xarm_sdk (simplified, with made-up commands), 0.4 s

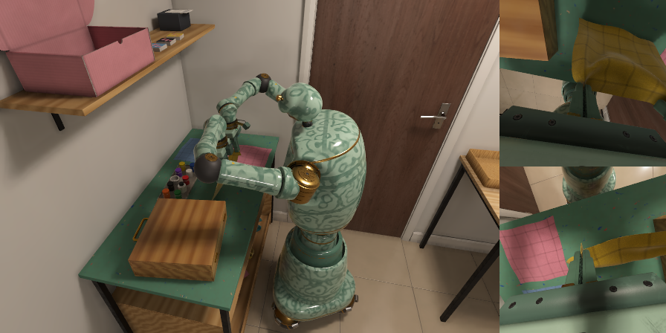R 431 -98 989, -17 -1 -99, 0 100 -1, 3. L 428 57 990, -18 -1 -98, 2 -100 1, 3. Base. Camera 62 998 1750, 22 -77 -60, -97 -25 -2
right.set_servo_cartesian([431.2, -97.8, 989.3, -179.3, -9.9, -179.9])
right.set_gripper_position(21)
left.set_servo_cartesian([428.1, 57.1, 989.9, 179.6, 10.2, 1.1])
left.set_gripper_position(20)
base.move(0.0, 0.0, 0.0)

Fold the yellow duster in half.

right.set_servo_cartesian([391.3, -95.8, 1019.4, -179.6, -8.8, -180.0])
right.set_gripper_position(35)
left.set_servo_cartesian([387.1, 58.8, 1019.5, 179.7, 9.1, 1.2])
left.set_gripper_position(0)
base.move(0.0, 0.1, 0.0)
